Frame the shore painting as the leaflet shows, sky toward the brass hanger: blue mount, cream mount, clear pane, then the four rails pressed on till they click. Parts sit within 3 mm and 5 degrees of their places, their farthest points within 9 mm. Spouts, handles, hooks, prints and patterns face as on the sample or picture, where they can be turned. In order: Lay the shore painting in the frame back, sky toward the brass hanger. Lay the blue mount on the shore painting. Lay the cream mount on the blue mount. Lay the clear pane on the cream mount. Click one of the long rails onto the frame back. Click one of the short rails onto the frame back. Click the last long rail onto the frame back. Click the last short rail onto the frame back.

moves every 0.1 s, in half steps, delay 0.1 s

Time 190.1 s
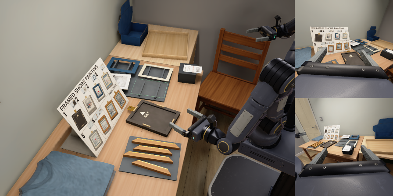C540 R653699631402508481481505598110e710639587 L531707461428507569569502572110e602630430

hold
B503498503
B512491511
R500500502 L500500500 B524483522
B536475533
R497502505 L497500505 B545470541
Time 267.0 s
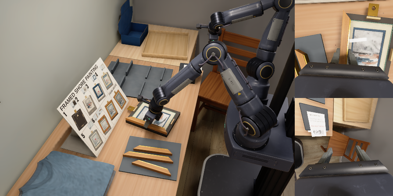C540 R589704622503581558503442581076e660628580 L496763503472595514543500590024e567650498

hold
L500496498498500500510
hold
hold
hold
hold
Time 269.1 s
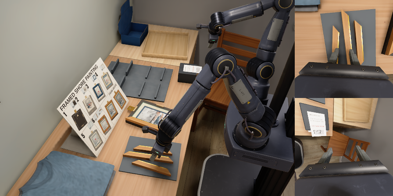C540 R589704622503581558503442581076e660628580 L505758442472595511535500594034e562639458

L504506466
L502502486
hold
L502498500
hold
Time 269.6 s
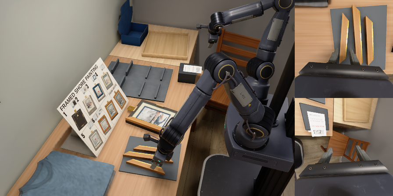C540 R589704622503581558503442581076e660628580 L505759438471595510534500594034e562639455

hold
hold
L468498510500498500500
L438496518
L434498519500498498500
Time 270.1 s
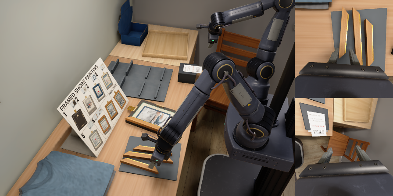C540 R589704622503581558503442581076e660628580 L497759440471595510534500594034e559642459

L454498512
L476496508
hold
hold
hold
L496514500
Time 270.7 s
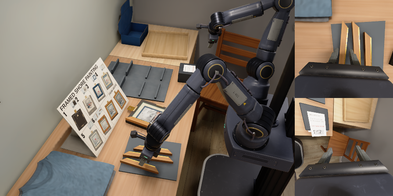C540 R589704622503581558503441581076e660628580 L492759442472595510533500594034e556645463

L490528500
L488538500
L488534502500502502500
L492526502
L496514502
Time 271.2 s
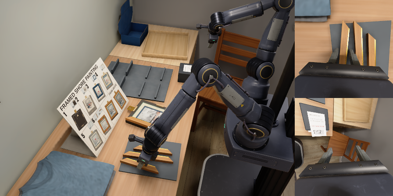C540 R589704622503581558503442581076e660628580 L489766442471595510534500594034e550651461

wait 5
L502498500
hold
hold
L502498500500500500466
hold
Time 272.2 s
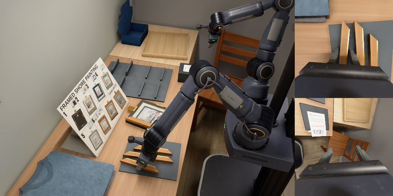C540 R589704622503581558503441581076e660628580 L489768442471595510534500594034e550651461

hold
hold
hold
hold
L502490502
L502472504502498502500
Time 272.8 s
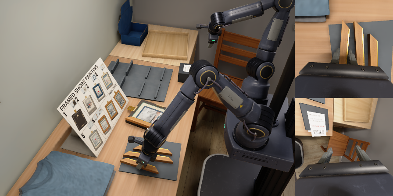C540 R589704622503581558503441581076e660628580 L489767443471595510534500594024e550651462

L500452516504492508500
L498436534508484518500
L496428558512476526500
L497430572514468532500
L499442570514466530500
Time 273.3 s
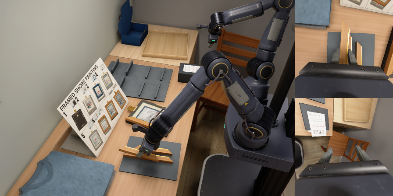C540 R589704622503581558503441581076e660628580 L488750456450586510514496599024e563639461

L506458558514470522500
L508470544512474516500
L512476540512472512500
L518476546512466512500
L527478564516456510500
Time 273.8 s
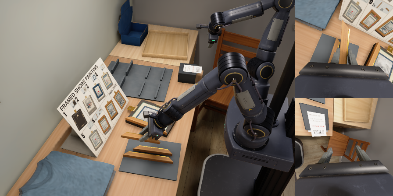C540 R589703622503581558503441581076e660628580 L491744467438578504490487599024e570635444

L539482576518446506500
L555492586520438498500
L569508587518438488500
L579520585514440480500
L589532585510442472500
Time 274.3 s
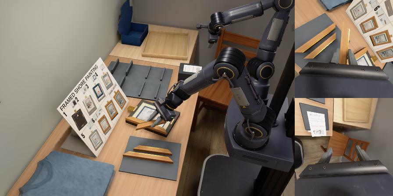C540 R589704622503581558503441581076e660628580 L505743488445582484441475577024e568635458

L595542583508448464500
L591546577506454462500
L581546567504464464500
L568540553502472470500
L544528532502484480500
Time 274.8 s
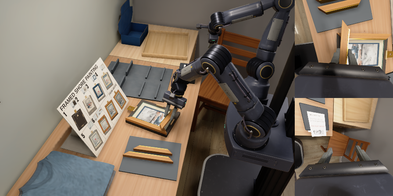C540 R589704622503581558503442581076e660628580 L528755509483594472411497546024e560643473

L526516518502492488500
L510506506
hold
L500500498500500500500
hold
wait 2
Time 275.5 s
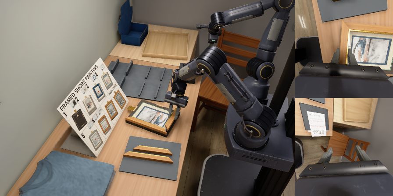C540 R589704622503581558503442581076e660628580 L530757510487595472410500544024e558646475

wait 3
L500506498
L498514498
L498518496
L498518498
L500516498
L500516498
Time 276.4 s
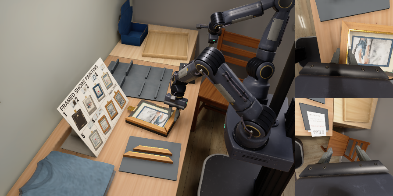C540 R589704622503581558503442581076e660628580 L530761510487595472410500544024e556648477

L502510498
L502506498
hold
hold
L500508498
L500516498
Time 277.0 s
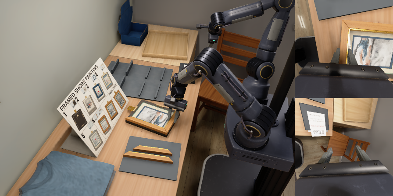C540 R589704622503581558503442581076e660628580 L530763510487595472410500544024e556649477

L500522496
L500526496
L500526496500500500500
L500524496
L500514498
